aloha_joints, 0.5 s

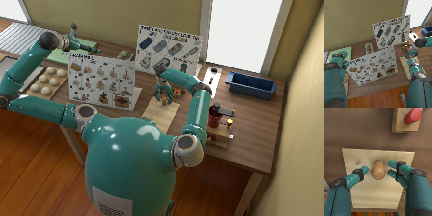R joints 102 19 -88 66 -85 77 -28, 505 57 43, -1 -1 -100, 9 -100 1, 41, tips 0 -29 145, 12 29 146, -12 29 146. L joints 95 131 -31 122 -62 75 -74, 341 365 512, 79 -7 -61, -22 -96 -18, 126, tips 0 75 145, 12 -74 147, -12 -74 147. Torso joints 464. Base. Camera -520 -388 1338, 58 26 -77, 36 -93 -4
[1.660, 2.282, -0.534, 2.137, -1.081, 1.314, -1.288, 1.00, 0.000, 0.075, 0.145, 0.012, -0.074, 0.147, -0.012, -0.074, 0.147, 1.779, 0.329, -1.528, 1.145, -1.479, 1.348, -0.489, 0.32, 0.000, -0.029, 0.145, 0.012, 0.029, 0.146, -0.012, 0.029, 0.146, 0.464, 0.000, 0.000, 0.000]

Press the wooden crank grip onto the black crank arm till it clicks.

[1.660, 2.282, -0.534, 2.137, -1.081, 1.314, -1.288, 1.00, 0.000, 0.075, 0.145, 0.012, -0.074, 0.147, -0.012, -0.074, 0.147, 1.776, 0.328, -1.530, 1.145, -1.482, 1.343, -0.488, 0.21, 0.000, -0.022, 0.145, 0.012, 0.021, 0.146, -0.012, 0.020, 0.146, 0.464, 0.000, 0.000, 0.000]
